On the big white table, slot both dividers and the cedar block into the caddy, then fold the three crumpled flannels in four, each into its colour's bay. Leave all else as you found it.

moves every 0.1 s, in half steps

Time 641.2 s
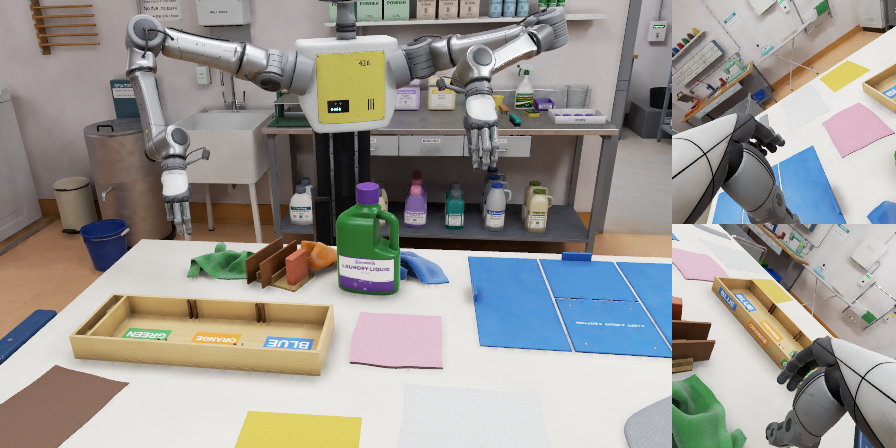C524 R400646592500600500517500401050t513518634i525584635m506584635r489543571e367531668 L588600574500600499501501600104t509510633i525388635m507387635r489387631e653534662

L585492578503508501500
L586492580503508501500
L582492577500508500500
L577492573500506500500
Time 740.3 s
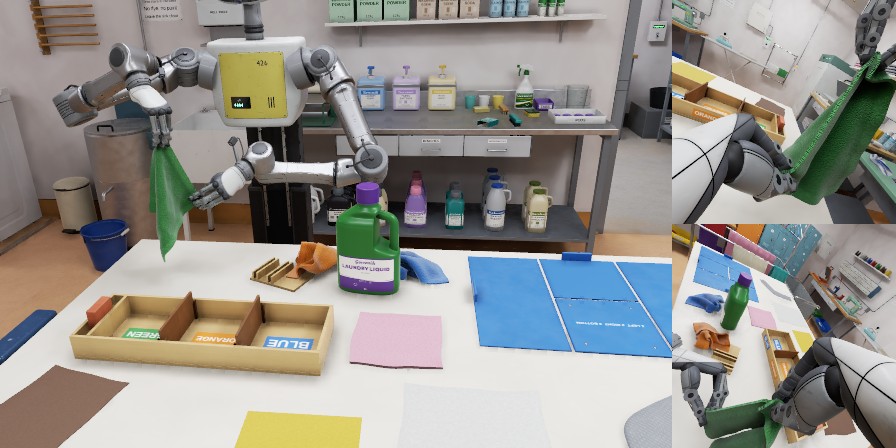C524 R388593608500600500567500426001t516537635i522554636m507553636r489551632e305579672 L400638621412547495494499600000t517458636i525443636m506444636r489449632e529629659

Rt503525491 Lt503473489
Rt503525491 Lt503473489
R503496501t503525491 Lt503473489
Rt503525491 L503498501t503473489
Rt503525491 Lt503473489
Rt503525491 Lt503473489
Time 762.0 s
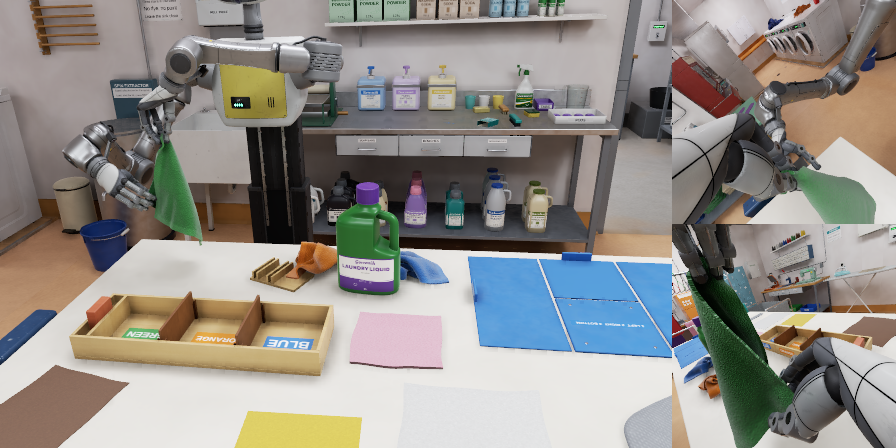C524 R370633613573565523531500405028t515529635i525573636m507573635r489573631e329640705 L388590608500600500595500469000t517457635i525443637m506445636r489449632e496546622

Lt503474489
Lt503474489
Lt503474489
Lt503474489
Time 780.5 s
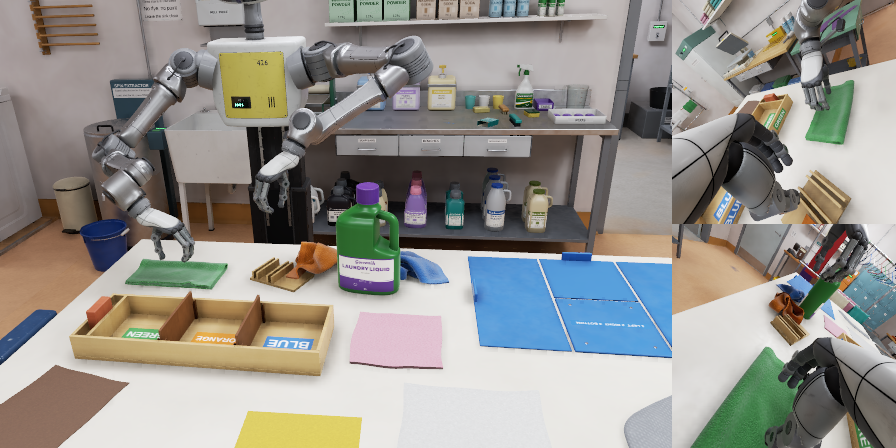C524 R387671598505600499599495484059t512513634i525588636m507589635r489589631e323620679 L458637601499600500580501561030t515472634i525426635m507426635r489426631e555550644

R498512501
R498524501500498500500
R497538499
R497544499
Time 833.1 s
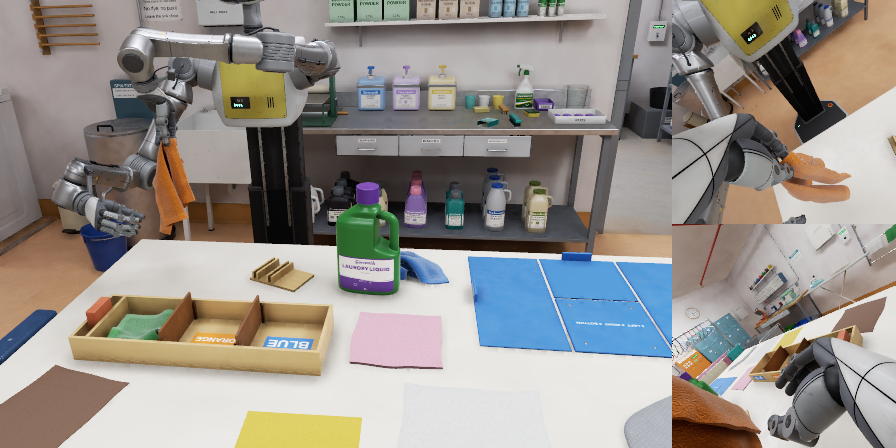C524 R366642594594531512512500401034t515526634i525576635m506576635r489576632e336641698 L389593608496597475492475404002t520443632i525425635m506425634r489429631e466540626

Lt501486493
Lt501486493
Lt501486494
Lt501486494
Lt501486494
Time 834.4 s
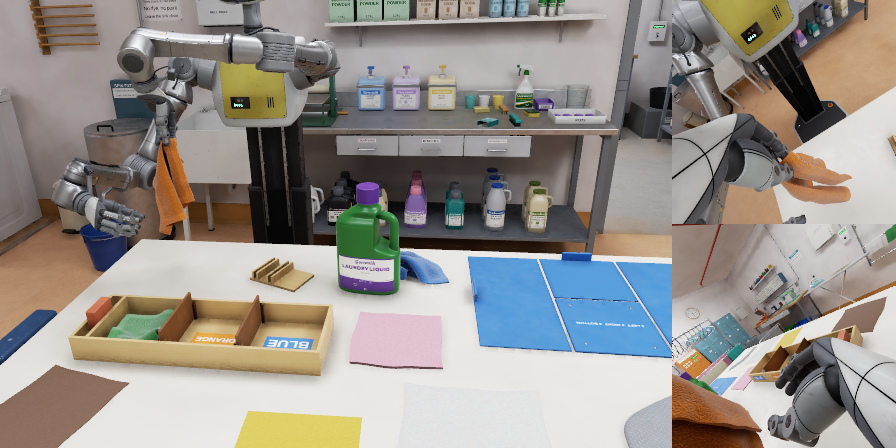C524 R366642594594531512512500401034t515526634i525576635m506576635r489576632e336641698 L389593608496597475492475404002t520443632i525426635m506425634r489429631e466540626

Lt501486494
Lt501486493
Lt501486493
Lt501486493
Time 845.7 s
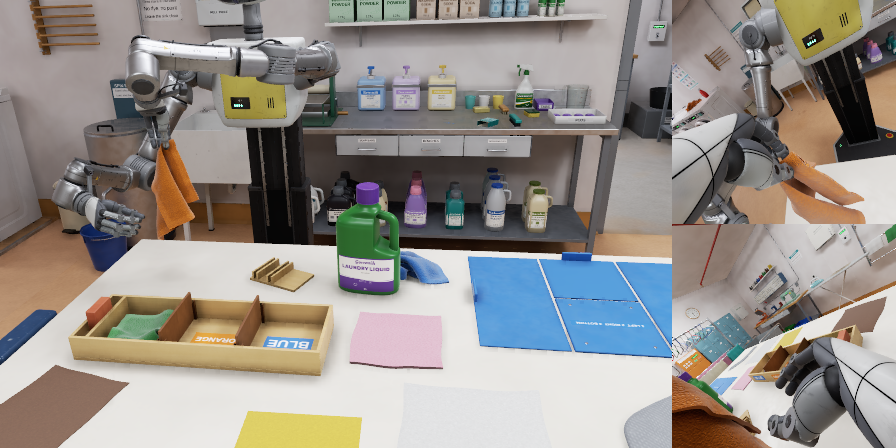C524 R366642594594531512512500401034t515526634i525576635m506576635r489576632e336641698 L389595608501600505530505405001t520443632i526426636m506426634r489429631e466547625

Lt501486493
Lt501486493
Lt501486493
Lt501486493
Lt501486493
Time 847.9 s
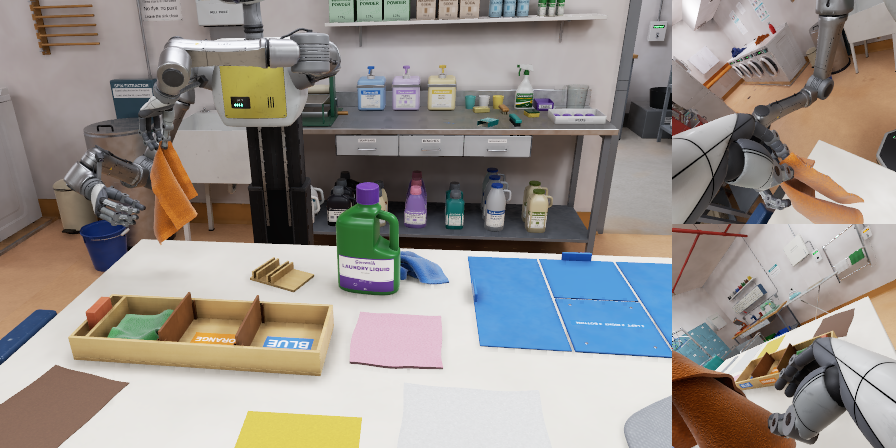C524 R363638603593535494493501400030t515528634i525574636m506573636r489575632e336647713 L389595608500600501584500446001t520443632i526426635m506425634r489429631e488541622

R494486531500516504500 L504498503498440501500t501486494
R495486532500516504500 L504498503498440501500t501486493
R496486531502516504500 L502498504498442501500t501486493
R496488530501514502500 L501498502498442501500t501486493e511430521
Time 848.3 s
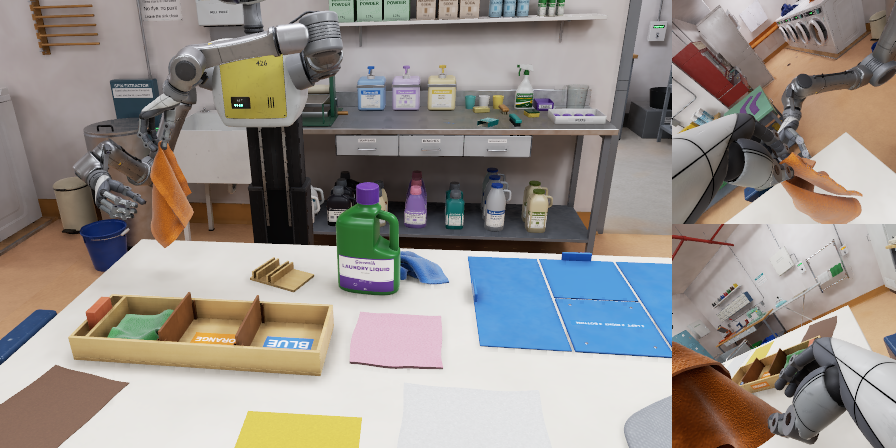C524 R362636609591538483481502402030t515528635i525574636m506573636r489575632e338650722 L389595608501600500599499485001t520443632i526426635m506425634r489429631e496530625

R496488530499514503500 L503498501498442501500t501486493
R494488531500516504500 L501496502499442503500t501486493
R494488531502516504500 L504498503499442503500t501486493
R496486530502516504500 L505498504498442501500t501486493
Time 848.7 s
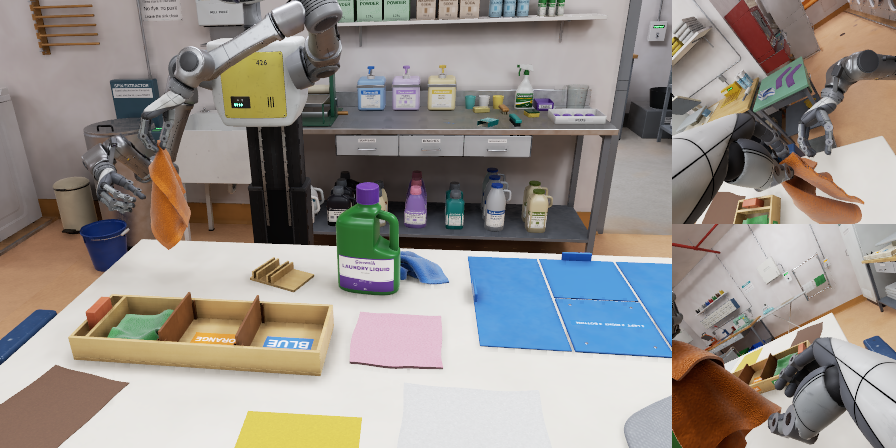C524 R359634614587540473470502405030t515528635i525574636m506573636r489575632e341652730 L389595608500600500596500526001t520443632i526426635m506426634r489429631e494514631

R497488529500514504500 L505498504500442500500t501486494e482468517
R497488529500514504500 L502498504500440500500t501486494
R496488530500516504500 L503498501498440501500t501486494
R496488530502516504500 L501498502498442501500t501486493
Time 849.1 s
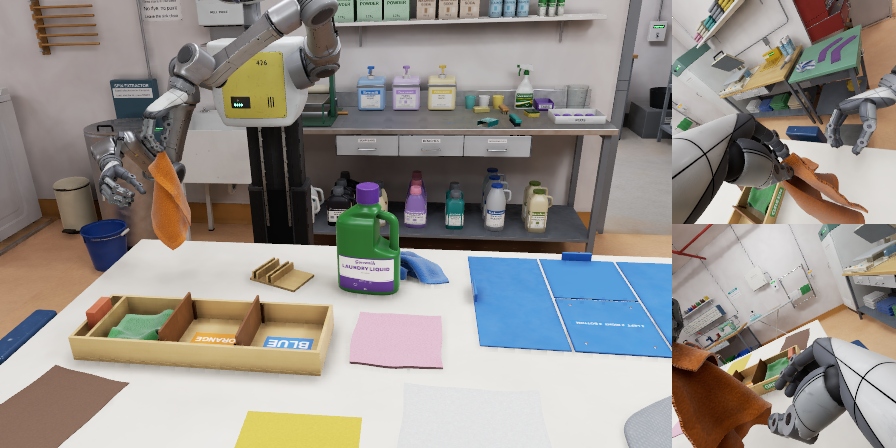C524 R358632620582543463459501409030t515528635i525574636m506573636r489575632e346654736 L389595608500600500577500564001t520443632i526426635m506426634r489429631e492510633

R496488531501516502500 L502498504499442503500t501486493e469500501
R494488531499516503500 L501498502500442500500t501486493r500501500
R496486530500516504500 L502498504500442500500t501486493
R497488529502514504500 L502498504500444500500t501486493
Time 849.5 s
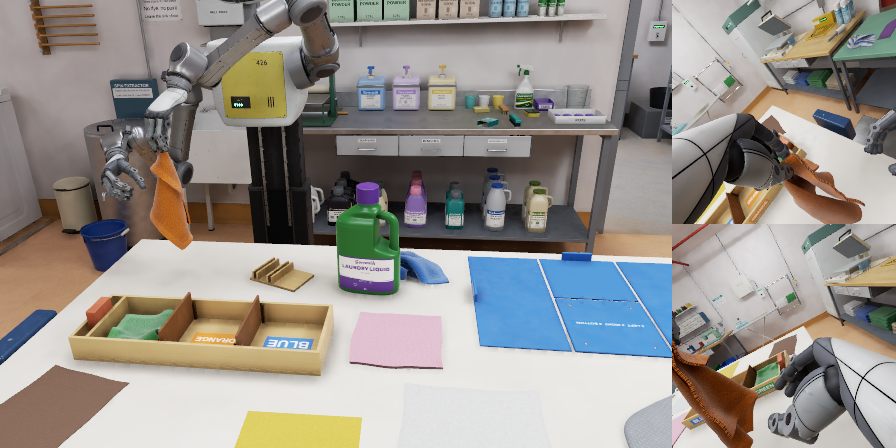C524 R356630625576546454448500414030t515528635i525574636m506573636r489575632e351655742 L389595608500600500545500589001t520443632i526426635m506426634r489430631e485509634

R504490520502512504500 L502498504500448500500t501486494e450488513
R515496508499510503500 L503498501499460498500t501486494
R528500494499508503500e519506497 L503498501499472498500t501486494
R541504483e502502492 Lt501486493
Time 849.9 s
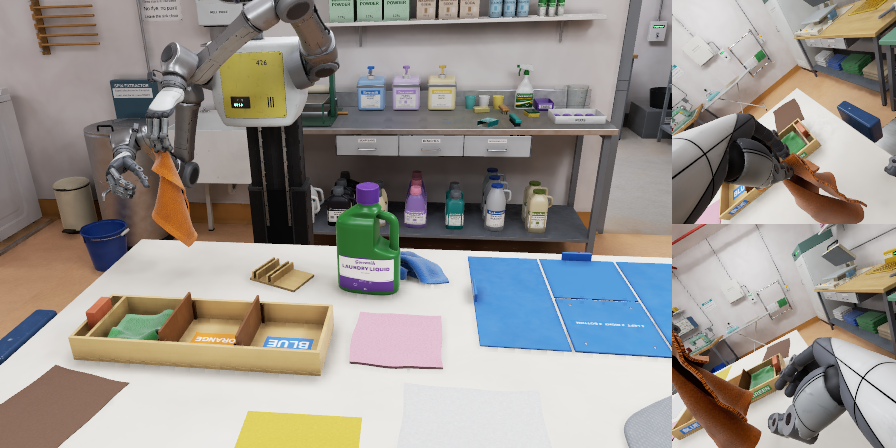C524 R358629626573547449443500418030t515528635i525574636m506573636r489575632e357657743 L388595608500600500522500597000t520443632i527426635m506426634r489430631e477507636

R544506476e492498489 L504498503500494500500t501486493
R536506478e492498489 Lt501486493
R523502488e493498490 L502498504500500500500t501486493
R512500496 Lt501486493
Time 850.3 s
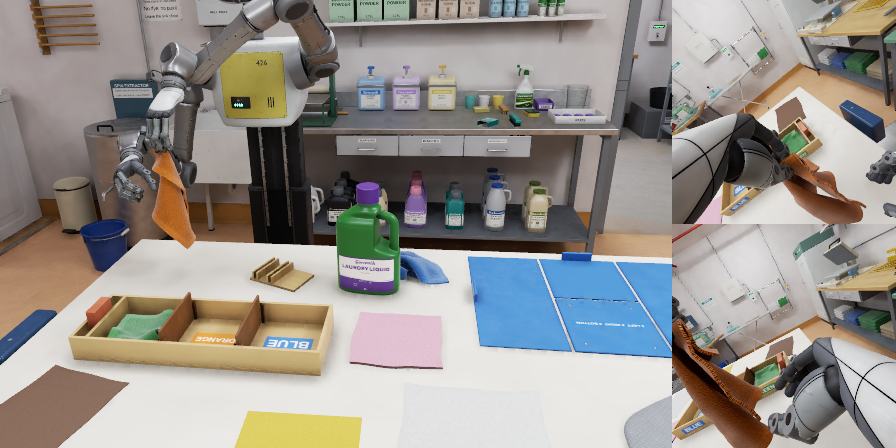C524 R365631622572547449443500418030t515528635i525574636m506573636r489575632e355656742 L389595608500600500520500598001t520443632i526426635m506426634r489430631e476506636

L502498504t501486494
Lt501486494
Lt501486494
Lt501486493
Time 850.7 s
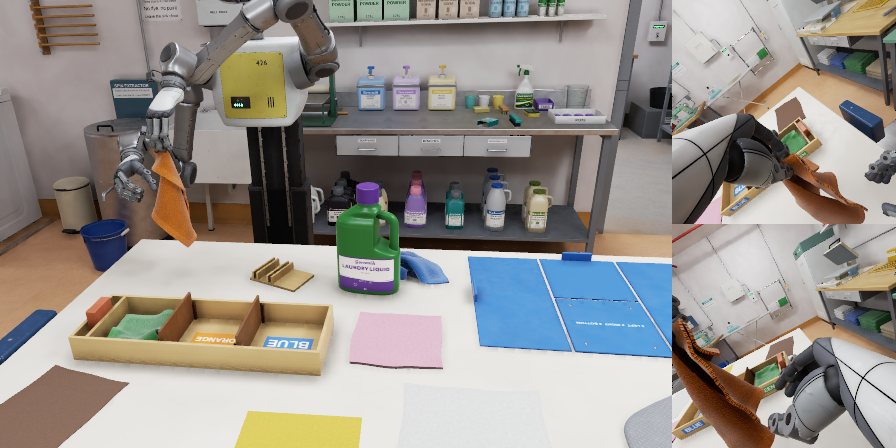C524 R365631622572547449443500418030t515528635i525574636m506573636r489575632e355656741 L389595608500600500520500598000t520443632i527426635m506426634r489430631e476506636

Lt501486493
L503498501t501486493
R502498504 Lt501486493
Lt501486493
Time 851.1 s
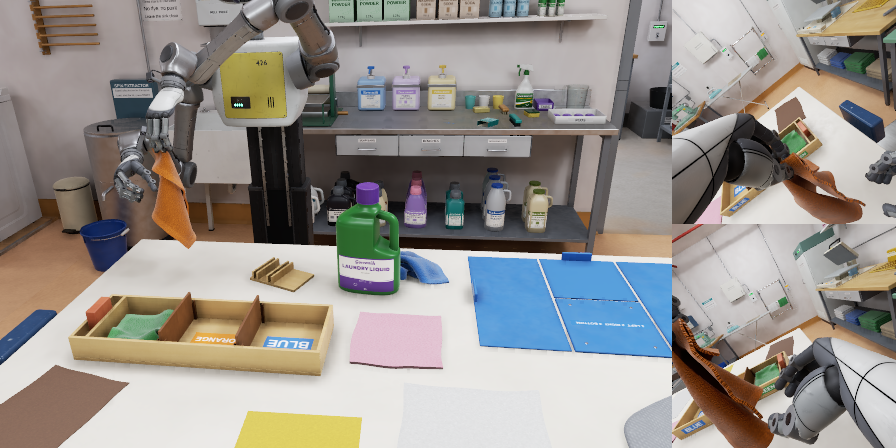C524 R365631622572547449443500418030t515528635i525574636m506573636r489575632e356656742 L388595608500600500520500598001t520443632i526426635m506426634r489430631e476507636

Lt501486493
Lt501486494
Lt501486494
Lt501486494
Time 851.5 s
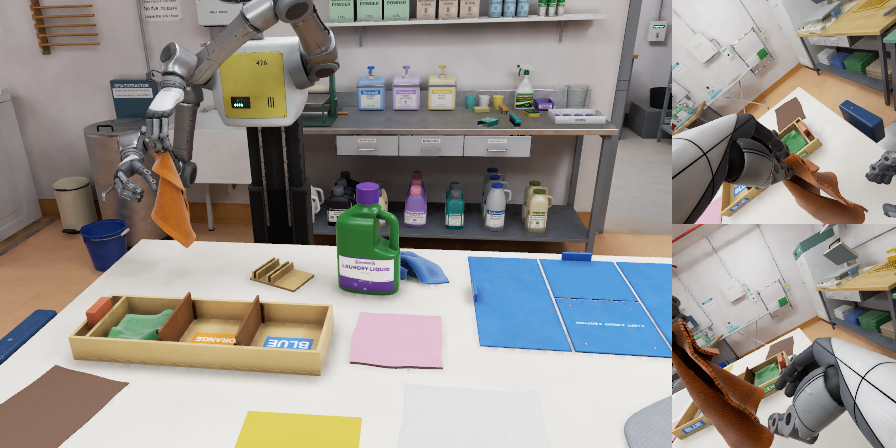C524 R365631622572547449443500418030t515528635i525574636m506573636r489575632e355656742 L389595608500600500520500598000t520443632i527426635m506426634r489430631e476507636

Lt501486493
Lt501486493
Lt501486493
Lt501486493
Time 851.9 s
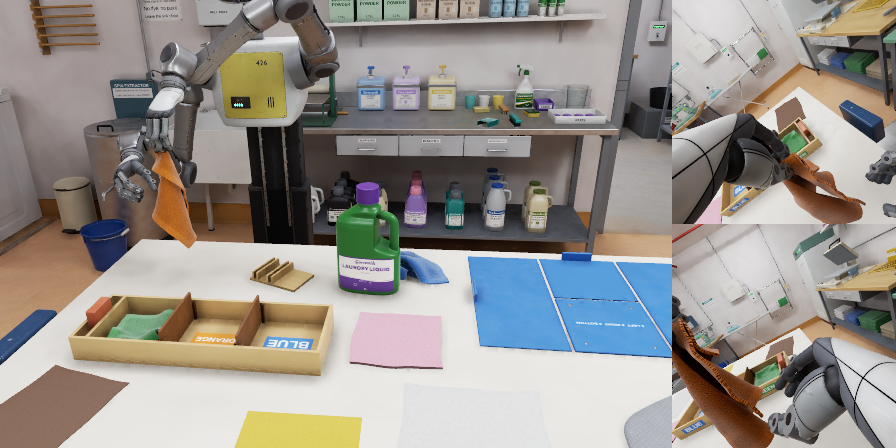C524 R365631622572547449443500418030t515528635i525574636m506573636r489575632e355656742 L388595608500600500520500598000t520443632i527426635m506426634r489430631e476507636

Lt501486493
Lt501486494
Lt501486494
Lt501486494
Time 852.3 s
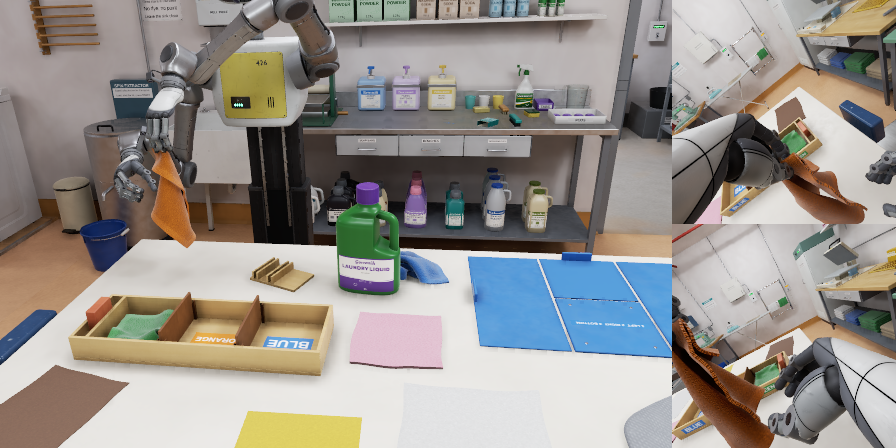C524 R365631622572547449443500418030t515528635i525574636m506573636r489575632e355656742 L388595608500600500520500598000t520443632i527426635m506426634r489430631e476507636

Lt501486493
Lt501486493
Lt501486493
Lt501486493
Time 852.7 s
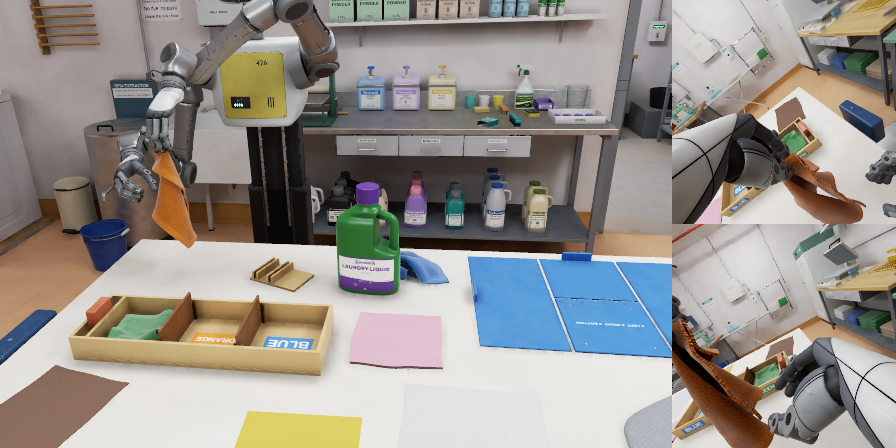C524 R365631622572547449443500418030t515528635i525574636m506573636r489575632e355656742 L388595608500600500520500598000t520443632i527426635m506426634r489430631e476507636

Lt501486493
Lt501486493
Lt501486494
Lt501486494
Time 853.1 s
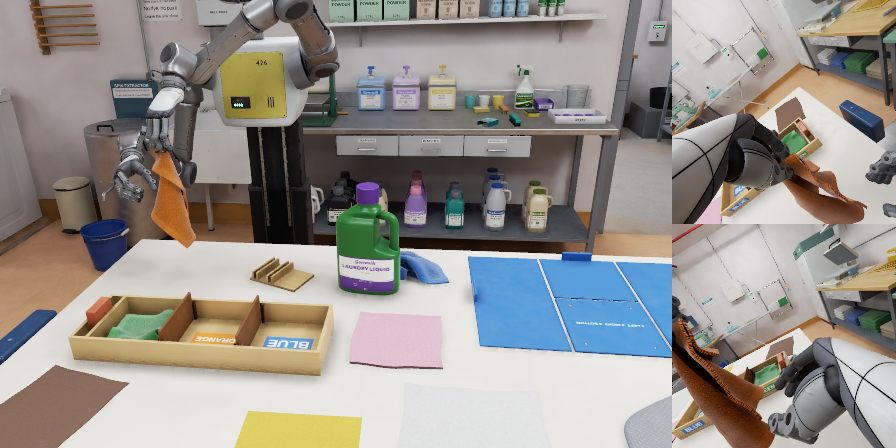C524 R365631622572547449443500418030t515528635i525574636m506573636r489575632e355656742 L388595608500600500520500598000t520443632i526426635m506426634r489430631e476507636

Lt501486494
Lt501486493
Lt501486493
Lt501486493
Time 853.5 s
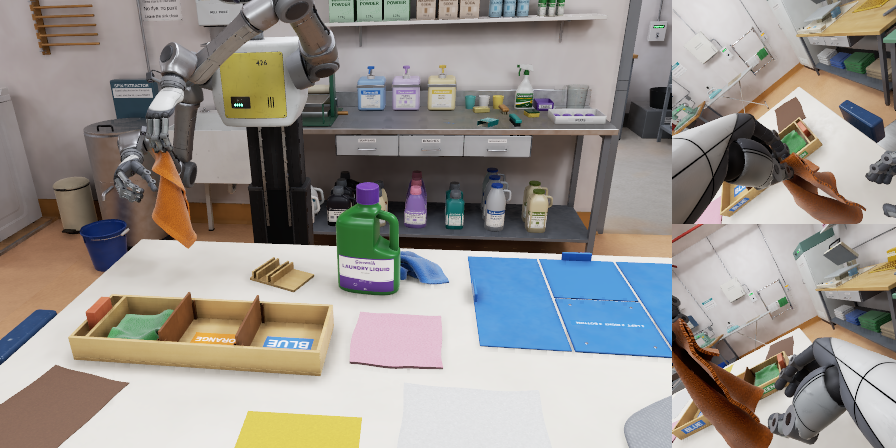C524 R365631622572547449443500418030t515528635i525574636m506573636r489575632e355656742 L388595608500600500520500598000t520443632i527426635m506426634r489430631e476507636

Lt501486493
Lt501486493
Lt501486494
Lt501486494
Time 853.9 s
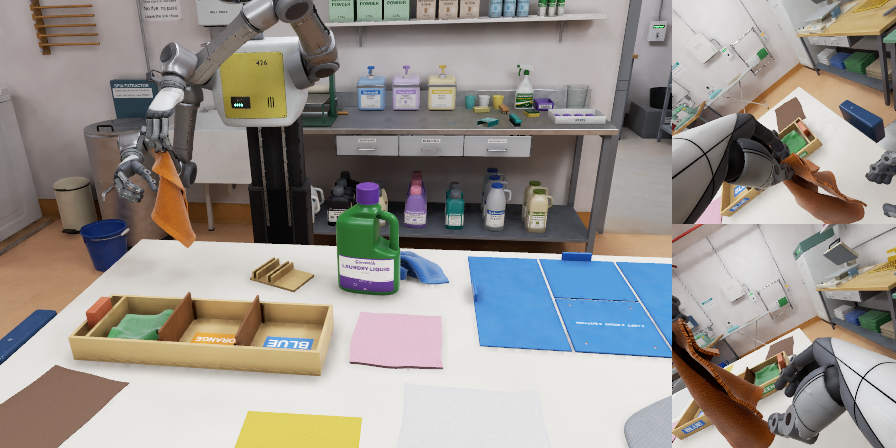C524 R365631622572547449443500418030t515528635i525574636m506573636r489575632e355656742 L388595608500600500520500598001t520443632i526426635m506426634r489430631e476507636

Lt501486494
Lt501486493
Lt501486493
Lt501486493
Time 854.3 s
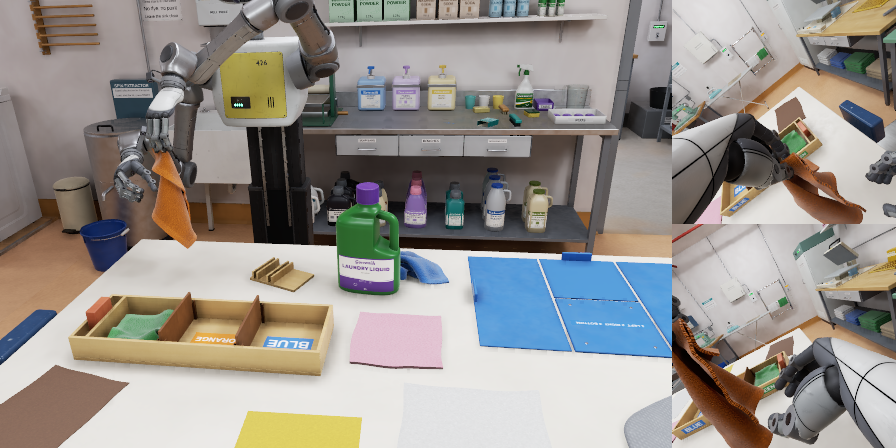C524 R365631622572547449443500418030t515528635i525574636m506573636r489575632e355656742 L388595608500600500520500598000t520443632i527426635m506426634r489430631e476507636

Lt501486493
Lt501486493
Lt501486493
Lt501486494
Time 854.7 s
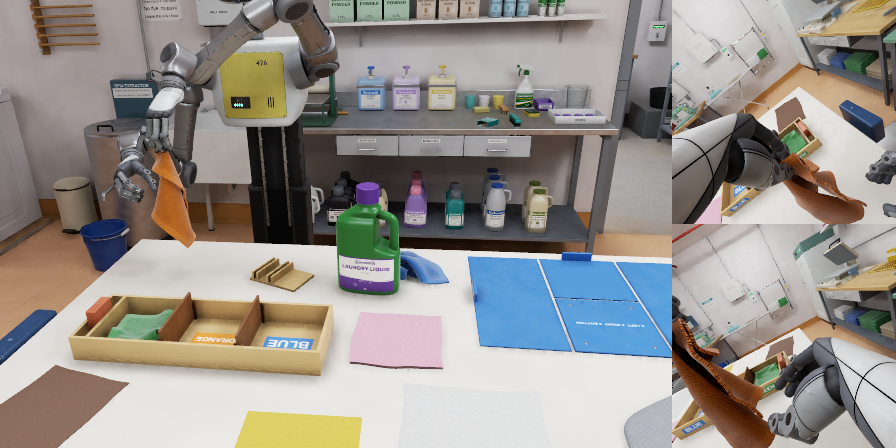C524 R365631622572547449443500418030t515528635i525574636m506573636r489575632e355656742 L388595608500600500520500598001t520443632i526426635m506426634r489430631e476507636

Lt501486494
Lt501486494
Lt501486493
Lt501486493
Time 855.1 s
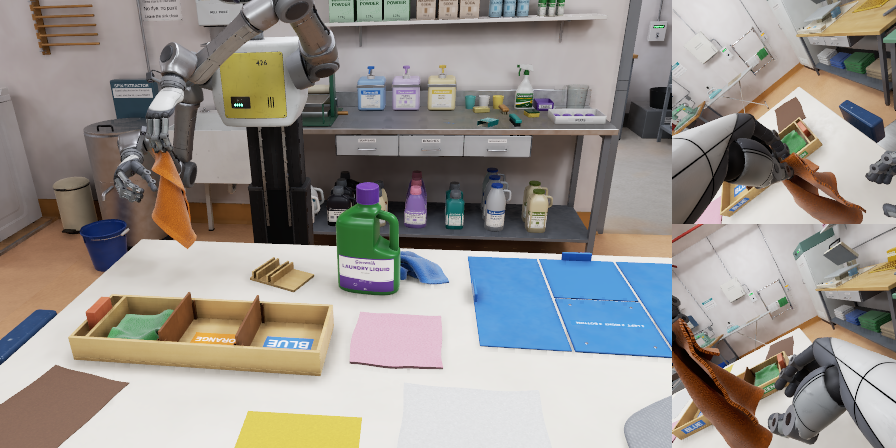C524 R365631622572547449443500418030t515528635i525574636m506573636r489575632e355656742 L388595608500600500520500598000t520443632i527426635m506426634r489430631e476507636

Lt501486493
Lt501486493
Lt501486493
Lt501486494
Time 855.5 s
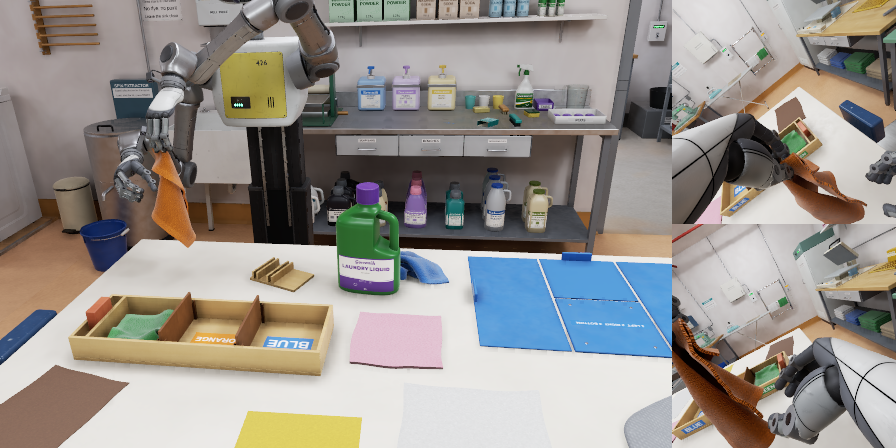C524 R365631622572547449443500418030t515528635i525574636m506573636r489575632e355656742 L388595608500600500520500598001t520443632i526426635m506426634r489430631e476507636

Lt501486494
Lt501486494
Lt501486493
Lt501486493
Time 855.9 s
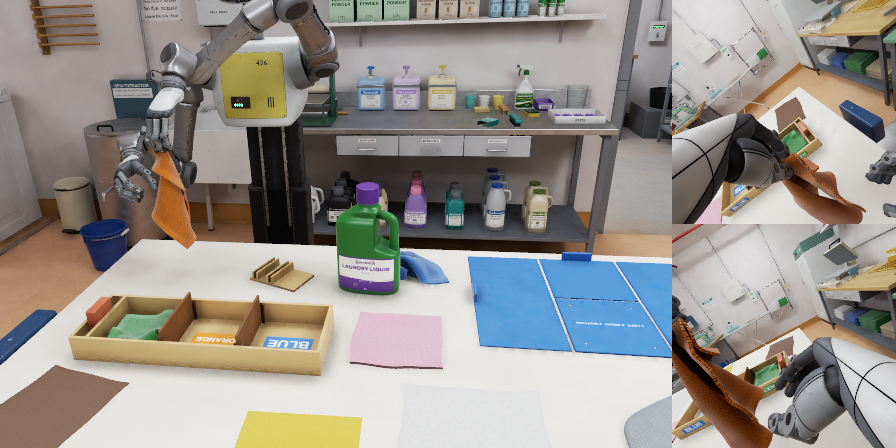C524 R365631622572547449443500418030t515528635i525574636m506573636r489575632e355656742 L388595608500600500520500598000t520443632i527426635m506426634r489430631e476507636

Lt501486493
Lt501486493
Lt501486493
Lt501486493
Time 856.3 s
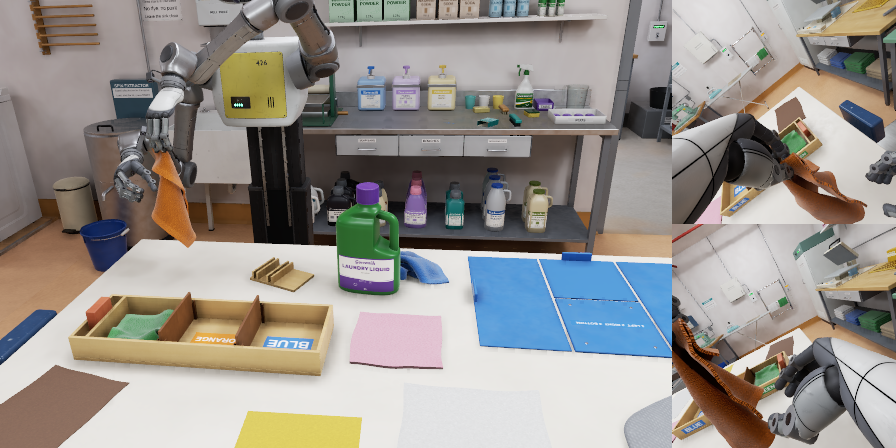C524 R365631622572547449443500418030t515528635i525574636m506573636r489575632e355656742 L388595608500600500520500598001t520443632i526426635m506426634r489430631e476507636

Lt501486494
Lt501486494
Lt501486494
Lt501486493
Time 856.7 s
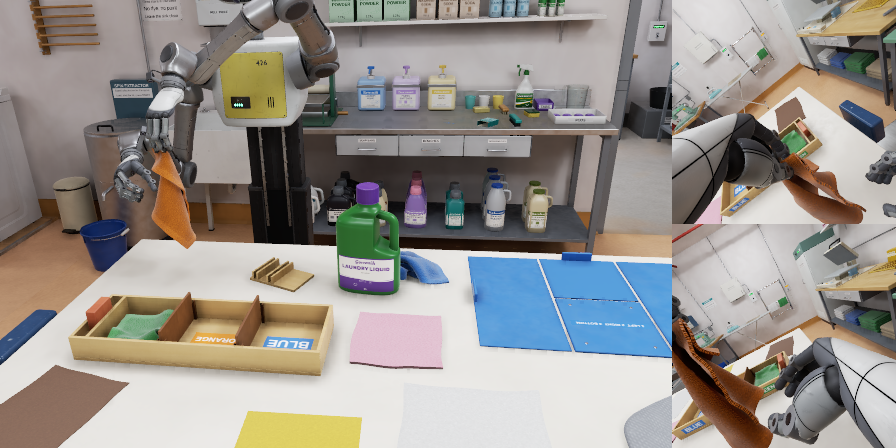C524 R365631622572547449443500418030t515528635i525574636m506573636r489575632e355656742 L388595608500600500520500598000t520443632i527426635m506426634r489430631e476507636

Lt501486493
Lt501486493
Lt501486493
Lt501486493
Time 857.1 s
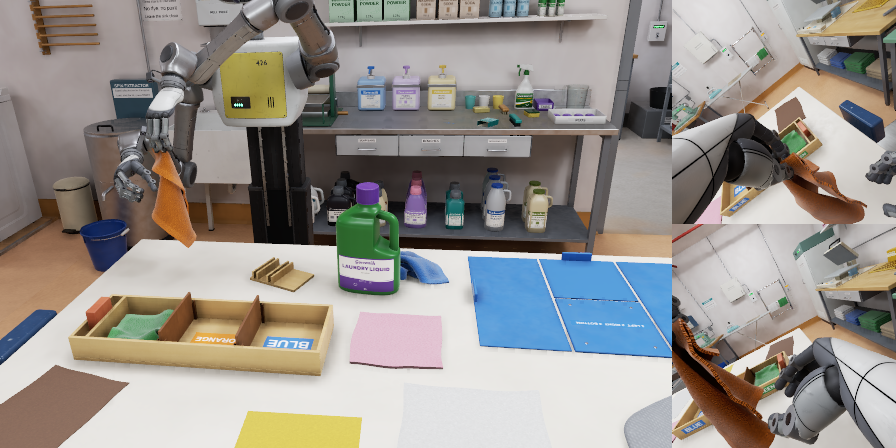C524 R365631622572547449443500418030t515528635i525574636m506573636r489575632e355656742 L388595608500600500520500598000t520443632i527426635m506426634r489430631e476507636

Lt501486494
Lt501486494
Lt501486494
Lt501486493
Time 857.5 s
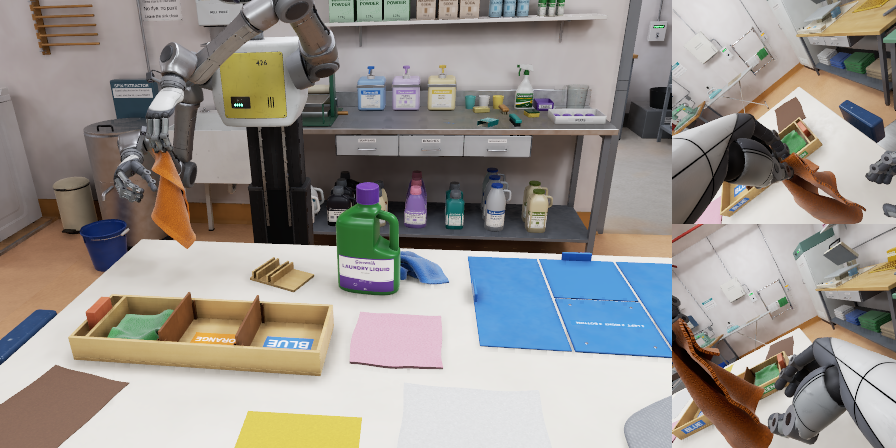C524 R365631622572547449443500418030t515528635i525574636m506573636r489575632e355656742 L388595608500600500520500598000t520443632i527426635m506426634r489430631e476507636

Lt501486493
Lt501486493
Lt501486493
Lt501486493
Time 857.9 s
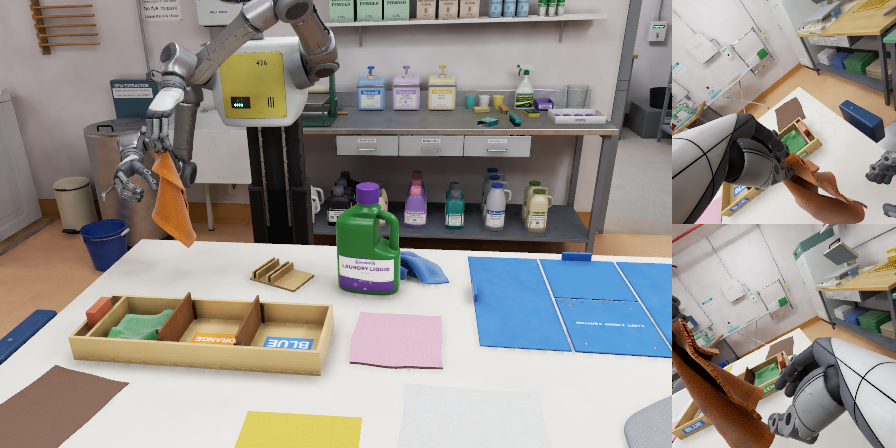C524 R365631622572547449443500418030t515528635i525574636m506573636r489575632e355656742 L388595608500600500520500598000t520443632i527426635m506426634r489430631e476507636

Lt501486493
Lt501486494
Lt501486494
Lt501486494
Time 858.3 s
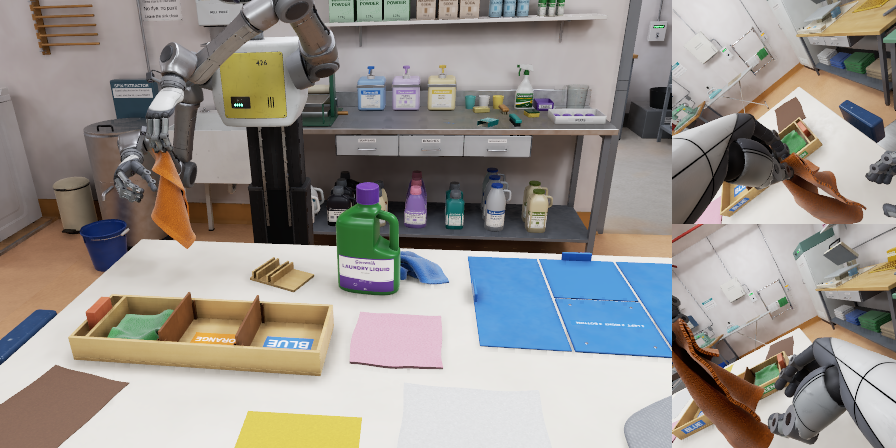C524 R365631622572547449443500418030t515528635i525574636m506573636r489575632e355656742 L388595608500600500520500598000t520443632i527426635m506426634r489430631e476507636

Lt501486493
Lt501486493
Lt501486493
Lt501486493
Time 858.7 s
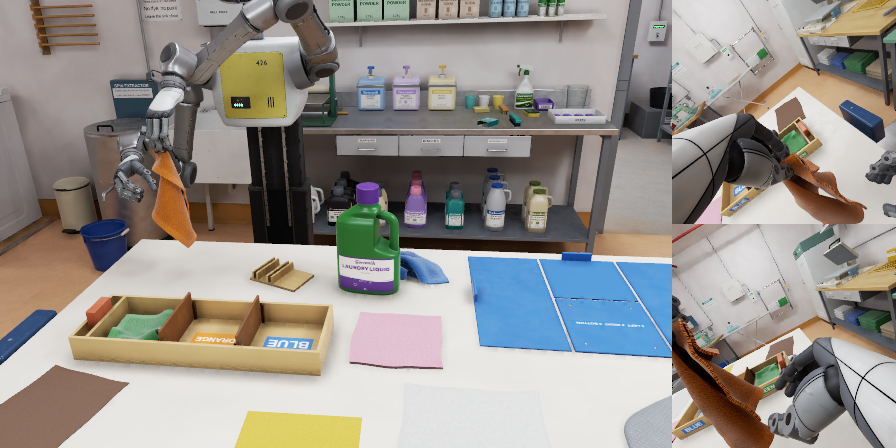C524 R365631622572547449443500418030t515528635i525574636m506573636r489575632e355656742 L388595608500600500520500598000t520443632i527426635m506426634r489430631e476507636

Lt501486493
Lt501486494
Lt501486494
Lt501486494
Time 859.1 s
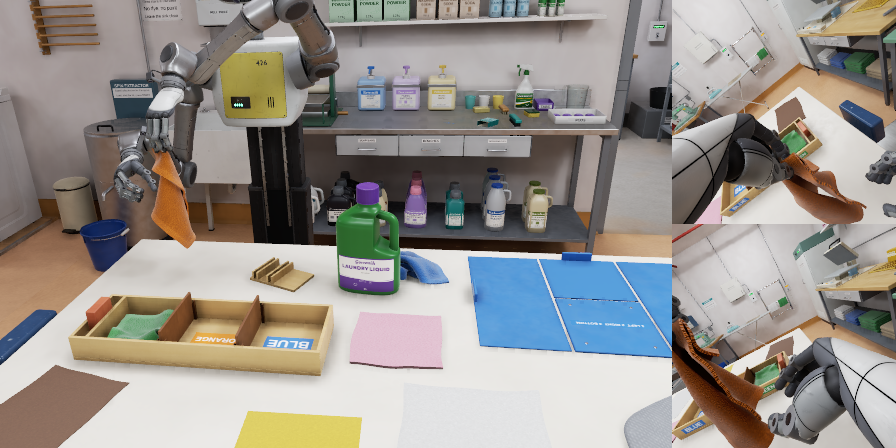C524 R365631622572547449443500418030t515528635i525574636m506573636r489575632e355656742 L388595608500600500520500598000t520443632i527426635m506426634r489430631e476507636

Lt501486493
Lt501486493
Lt501486493
Lt501486493
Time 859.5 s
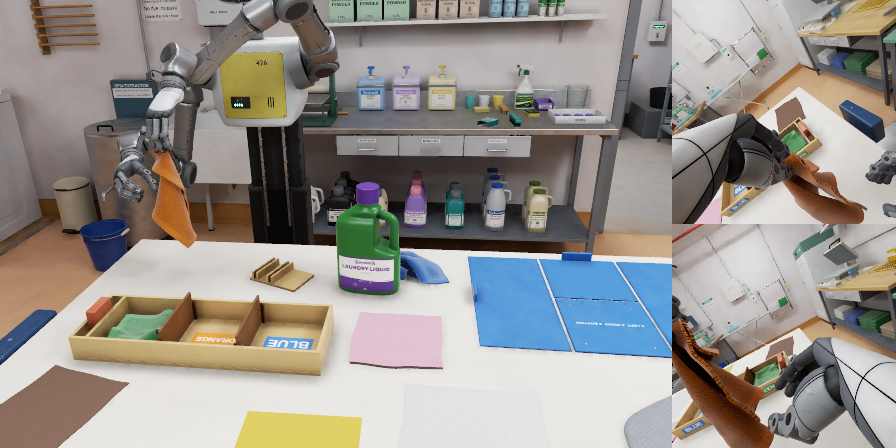C524 R365631622572547449443500418030t515528635i525574636m506573636r489575632e355656742 L388595608500600500520500598000t520443632i527426635m506426634r489430631e476507636

Lt501486493
Lt501486493
Lt501486494
Lt501486494
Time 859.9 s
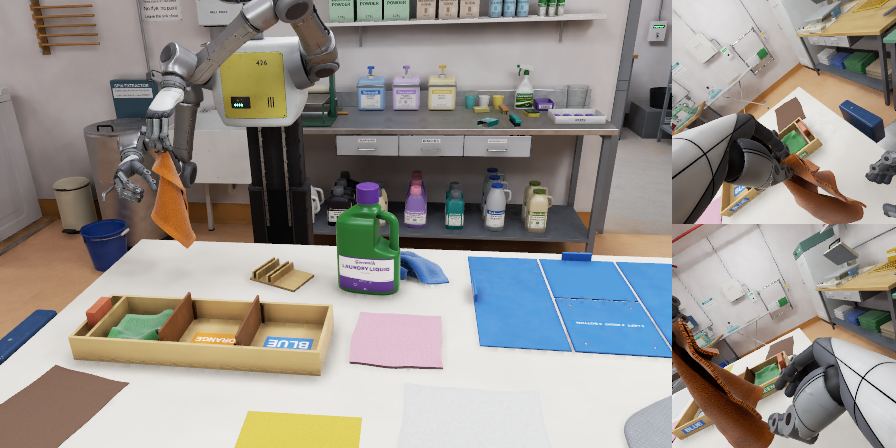C524 R365631622572547449443500418030t515528635i525574636m506573636r489575632e355656742 L388595608500600500520500598001t520443632i526426635m506426634r489430631e476507636

Lt501486494
Lt501486493
Lt501486493
Lt501486493
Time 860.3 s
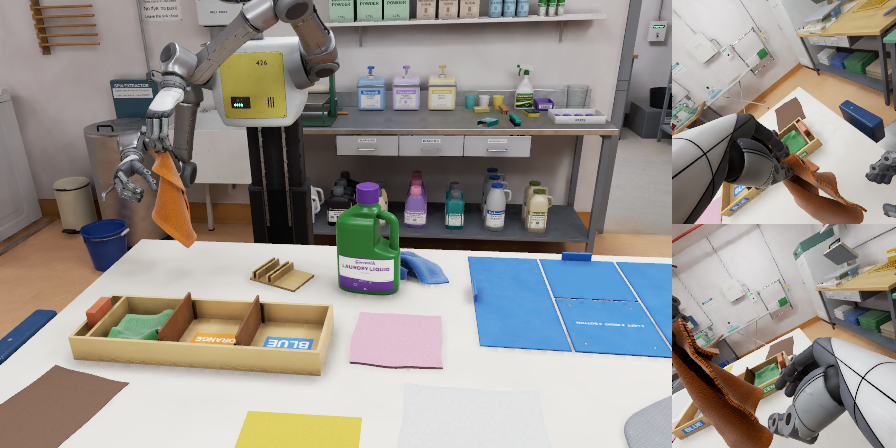C524 R365631622572547449443500418030t515528635i525574636m506573636r489575632e355656742 L388595608500600500520500598000t520443632i527426635m506426634r489430631e476507636

Lt501486493
Lt501486493
Lt501486494
Lt501486494
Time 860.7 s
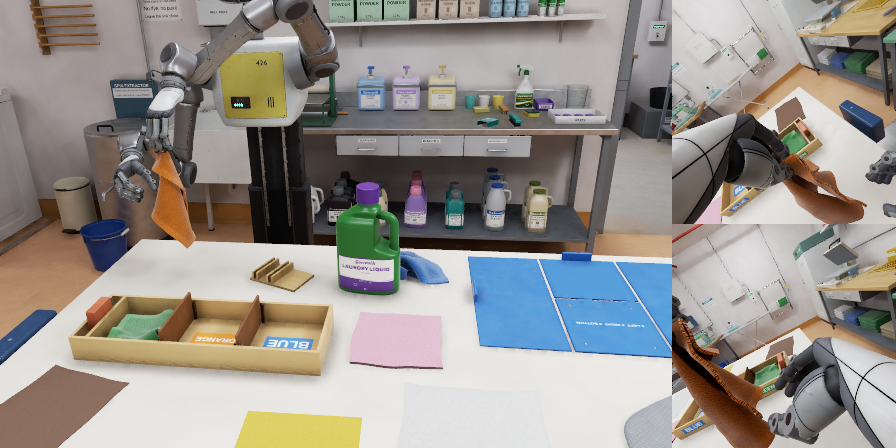C524 R365631622572547449443500418030t515528635i525574636m506573636r489575632e355656742 L388595608500600500520500598001t520443632i526426635m506426634r489430631e476507636

Lt501486494
Lt501486493
Lt501486493
Lt501486493
